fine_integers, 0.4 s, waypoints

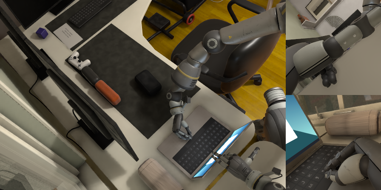R 656 35 32, -56 62 -55, 67 73 14, 0, tips 12 35 104, 18 42 106, 3 41 105, -9 37 99, -16 40 90. L 542 204 192, 41 -50 -76, -48 59 -64, 0, tips 104 -16 34, 16 -26 80, 4 -29 80, -11 -93 101, -30 -101 75. Camera 686 522 1252, 11 -52 -85, -98 8 -18
65567,3516,3233,-7246,-20906,-5661,0,1229,3484,10430,1800,4246,10562,309,4079,10525,-909,3723,9852,-1626,4035,8974,54196,20417,19216,-9277,25877,-9437,0,10360,-1583,3435,1611,-2566,7952,430,-2855,8013,-1063,-9345,10096,-2982,-10067,7516

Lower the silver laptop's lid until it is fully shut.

64622,3759,1402,-7387,-20887,-5467,0,1305,3877,10313,1764,3989,10509,325,4101,10478,-1046,4182,10188,-2341,4362,9182,57845,16341,18342,-9330,25952,-9298,0,10389,-1578,3443,1599,-2569,7974,535,-3007,8141,-1057,-9414,10108,-2980,-10083,7521
